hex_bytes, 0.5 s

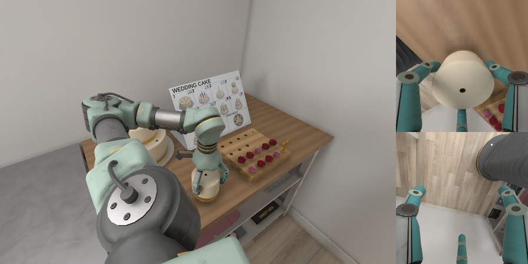R 461 253 -294, 0 100 0, -34 0 94, 142, tips 0 -82 147, 71 41 147, -71 41 147. L 27 524 418, 0 100 0, -47 0 88, 92, tips 0 56 147, 46 -26 147, -45 -26 147. Base. Head 70 37. Camera 611, 0 60 80, 100 0 0

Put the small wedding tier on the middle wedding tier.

7FD80580080080080000080080080080080080080080080093AAE446E802806860771800800800800800800800800800800800800800800
